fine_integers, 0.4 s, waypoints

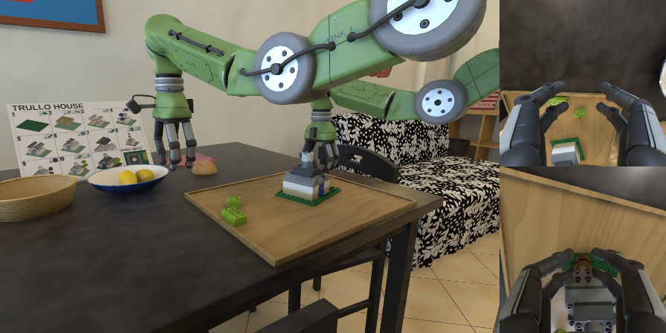R 461 -119 63, -1 0 -100, -97 -25 1, 25, tips 18 -20 147, 18 21 146, -18 21 147, -18 -22 147. L 478 331 151, 0 0 -100, 100 1 0, 45, tips 19 31 147, 18 -30 147, -18 -30 147, -18 30 147. Base. Camera -137 541 303, 80 -54 -26, -56 -83 -1
46131,-11943,6284,24756,-19235,-49,2474,1837,-2020,14657,1842,2055,14639,-1842,2110,14685,-1842,-2171,14711,47803,33095,15132,22070,22342,-32,4510,1861,3061,14687,1842,-3048,14669,-1842,-3033,14652,-1842,3050,14659,0,0,0

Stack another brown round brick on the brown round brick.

46111,-11998,5699,24629,-19247,-48,2462,1837,-1993,14684,1842,2006,14646,-1842,999,14314,-1842,-949,14374,47795,33081,15144,22071,22343,-29,4509,1862,3018,14682,1842,-3059,14663,-1842,-3043,14646,-1842,3018,14651,-4,2,0
